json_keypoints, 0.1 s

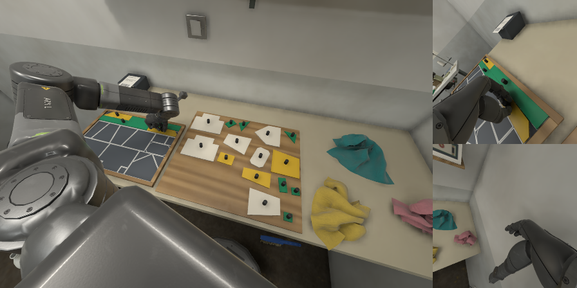R 348 -464 623, 0 0 -100, 87 -50 0, 96, tips 15 -12 123, 21 106 124, 4 106 125, -13 107 122, -28 104 102. L 366 546 28, 0 3 -100, 3 -100 -3, 7, tips 14 -34 124, 25 -55 126, 6 -59 126, -10 -42 56, -22 -42 51. Base. Head 33 52. Camera 55 41 601, 51 34 -79, 55 -84 0
{"right": {"points": [347.7, -463.9, 742.8, 298.0, -434.9, 622.6, 398.5, -492.9, 623.0], "thumb": [14.9, -12.0, 123.1], "index": [21.1, 105.6, 124.2], "middle": [3.9, 106.3, 125.3], "ring": [-12.5, 106.7, 121.6], "little": [-28.1, 104.4, 102.2]}, "left": {"points": [365.9, 542.5, 148.1, 366.1, 532.6, 27.8, 365.4, 560.0, 28.6], "thumb": [14.3, -34.3, 124.2], "index": [24.8, -54.5, 125.8], "middle": [5.8, -58.9, 125.5], "ring": [-10.0, -42.1, 56.1], "little": [-21.9, -41.9, 51.0]}, "base": [0.0, 0.0, 0.000], "head": [0.577, 0.908]}

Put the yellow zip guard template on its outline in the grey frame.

{"right": {"points": [348.0, -463.6, 742.8, 298.3, -434.6, 622.6, 398.8, -492.6, 623.1]}, "left": {"points": [366.2, 542.3, 151.0, 366.4, 528.3, 30.5, 365.5, 563.7, 31.6], "thumb": [14.8, -28.2, 124.2], "index": [24.8, -62.6, 125.3], "middle": [5.8, -64.9, 125.5], "ring": [-10.4, -41.5, 56.9], "little": [-21.2, -40.9, 51.9]}, "base": [-0.1, -0.2, 0.000]}
